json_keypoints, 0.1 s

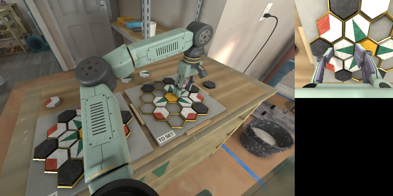R 552 -388 53, 0 0 -100, -5 100 0, 62. Base. Head -26 43. Camera 230 -36 418, 65 -32 -69, -44 -90 0
{"arm": {"points": [552.1, -387.6, 173.2, 554.2, -428.5, 53.2, 550.5, -346.7, 53.2]}, "base": [0.0, 0.0, 0.000], "head": [-0.458, 0.758]}

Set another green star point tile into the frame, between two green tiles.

{"arm": {"points": [551.9, -391.4, 181.7, 554.9, -432.6, 61.8, 550.4, -350.8, 61.6]}, "base": [0.0, 0.1, 0.000], "head": [-0.455, 0.757]}
